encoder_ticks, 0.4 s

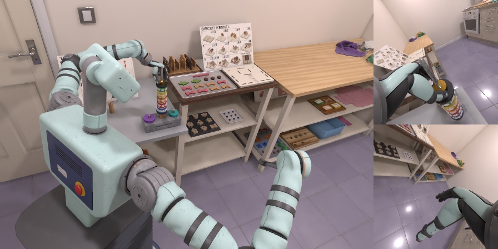R joints -10 83 42 109 110 -90 39, 430 -499 267, 0 0 -100, 100 0 0, 81, tips 13 -10 103, 18 89 104, 3 90 105. L joints 78 75 -49 97 117 -69 44, 580 206 288, -10 -35 -93, -93 36 -3, 17, tips 17 -20 104, 12 -59 105, 5 -38 53. Torso joints 189. Base. Camera -212 -526 942, 62 43 -65, 62 -78 8
1933,2997,2522,3286,3300,1029,2490,81,13,-10,103,18,89,104,3,90,105,2934,2898,1491,3150,3380,1268,2545,17,17,-20,104,12,-59,105,5,-38,53,189,0,0,2048

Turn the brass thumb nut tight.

1934,2998,2521,3285,3300,1030,2490,81,13,-10,103,18,89,104,3,90,105,2934,2897,1492,3146,3387,1264,2538,25,16,-12,104,12,-65,105,5,-37,54,189,0,0,2048
